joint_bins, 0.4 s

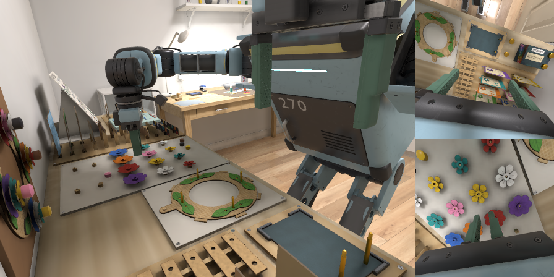R joints 125 44 -94 99 -87 89 -103, 535 -230 56, 0 0 -100, 38 93 0, 19. L joints 153 48 -99 100 -67 101 -128, 489 263 240, 0 0 -100, 0 100 0, 110. Torso joints 347. Base. Camera 713 424 298, -50 -80 -33, -83 55 -7

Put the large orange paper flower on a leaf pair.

124 135 130 109 127 129 49 44 128 128 128 128 128 128 128 255 128 128 128 128
